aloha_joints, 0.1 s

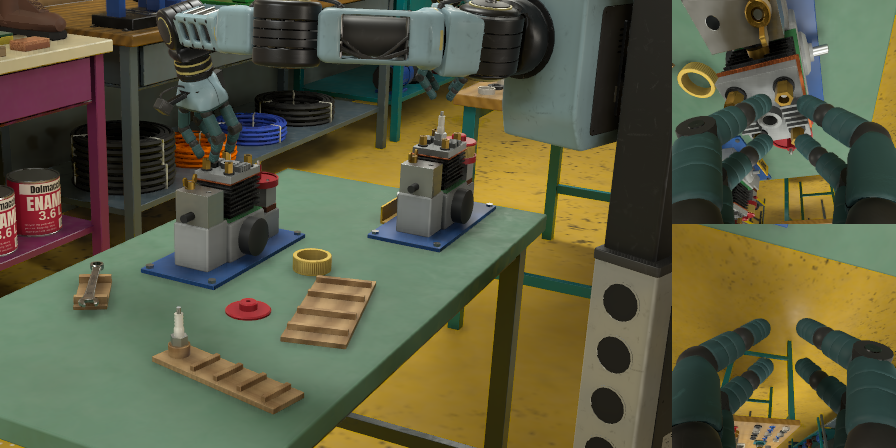R joints 96 43 -97 92 78 -92 17, 548 -246 220, 16 -25 -96, 84 54 0, 19, tips 19 -18 131, 19 17 131, -19 17 131, -19 -17 131. L joints 94 60 -100 75 -70 79 16, 539 347 191, 2 -28 -96, 100 7 0, 18, tips 18 17 131, 19 -17 131, -19 -17 131, -19 17 131. Torso joints 717. Base. Camera -837 1414 648, 67 -67 -32, -69 -72 3
[1.647, 1.047, -1.749, 1.311, -1.229, 1.379, 0.284, 0.16, 0.018, 0.017, 0.131, 0.019, -0.017, 0.131, -0.019, -0.017, 0.131, -0.019, 0.017, 0.131, 1.674, 0.751, -1.687, 1.612, 1.355, -1.609, 0.288, 0.17, 0.019, -0.018, 0.131, 0.019, 0.017, 0.131, -0.019, 0.017, 0.131, -0.019, -0.017, 0.131, 0.717, 0.000, 0.000, 0.000]

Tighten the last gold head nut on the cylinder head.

[1.672, 1.142, -1.775, 1.484, -1.356, 1.209, 0.984, 0.16, 0.018, 0.017, 0.131, 0.019, -0.017, 0.131, -0.019, -0.017, 0.131, -0.019, 0.017, 0.131, 1.674, 0.751, -1.687, 1.612, 1.355, -1.608, 0.288, 0.16, 0.019, -0.018, 0.131, 0.019, 0.017, 0.131, -0.019, 0.017, 0.131, -0.019, -0.017, 0.131, 0.717, 0.000, 0.000, 0.000]
